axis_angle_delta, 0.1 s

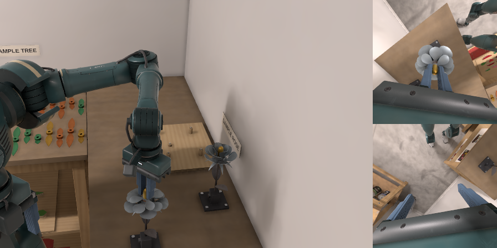R 387 -153 1241, 0 0 -100, 0 100 0, 110. L 432 206 1109, 0 0 -100, -100 9 0, 15. Base. Camera 825 -409 1800, -36 75 -55, 88 47 6

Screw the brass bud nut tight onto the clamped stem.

right position: 0.0 0.0 0.0
left position: -0.1 0.1 -0.1; rotation: 0.00 0.00 -1.00 11.5; gripper: 0.8
base: 0.0 0.0 0.0
